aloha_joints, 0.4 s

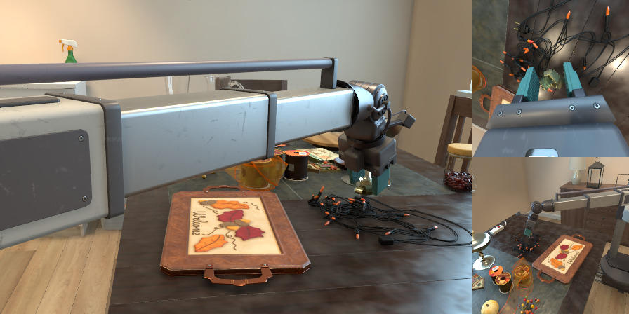R joints 51 203 199 4 -64 11, 614 -676 852, 32 -30 -90, -86 -48 -15, 44. Torso joints 547. Camera -188 -254 1112, 95 -18 -24, -18 -98 2
[0.887, 0.203, 0.199, 0.065, -1.122, 0.195, 0.47, 0.547]

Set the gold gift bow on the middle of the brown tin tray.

[0.848, 0.189, 0.185, 0.081, -1.124, 0.158, 0.47, 0.547]
